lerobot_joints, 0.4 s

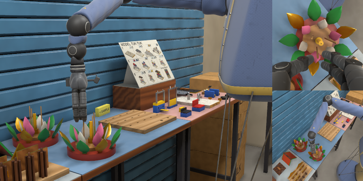R joints 100 18 -115 101 -64 8 66, 722 18 135, -4 6 -100, -28 96 7, 17, tips 0 -21 177, 15 20 179, -15 19 178. Torso joints 815. Base. Camera 274 1370 503, 16 -97 -19, -99 -16 -1
{"j1.pos": 99.9, "j2.pos": 18.2, "j3.pos": -115.1, "j4.pos": 100.8, "j5.pos": -63.7, "j6.pos": 7.7, "j7.pos": 65.5, "grip.pos": 11, "thumb_x.pos": 0.0, "thumb_y.pos": -20.5, "thumb_z.pos": 176.8, "index_x.pos": 15.2, "index_y.pos": 19.8, "index_z.pos": 178.5, "middle_x.pos": -15.2, "middle_y.pos": 19.2, "middle_z.pos": 178.2, "t1.pos": 815.1, "forward.pos": 0.0, "left.pos": 0.0, "turn_left.pos": 0.0}

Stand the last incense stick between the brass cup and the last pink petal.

{"j1.pos": 101.3, "j2.pos": 18.7, "j3.pos": -114.0, "j4.pos": 101.7, "j5.pos": -65.0, "j6.pos": 9.0, "j7.pos": 66.0, "grip.pos": 17, "thumb_x.pos": 0.0, "thumb_y.pos": -28.5, "thumb_z.pos": 176.8, "index_x.pos": 15.2, "index_y.pos": 27.3, "index_z.pos": 178.5, "middle_x.pos": -15.2, "middle_y.pos": 27.0, "middle_z.pos": 178.3, "t1.pos": 815.2, "forward.pos": 0.0, "left.pos": 0.0, "turn_left.pos": 0.0}
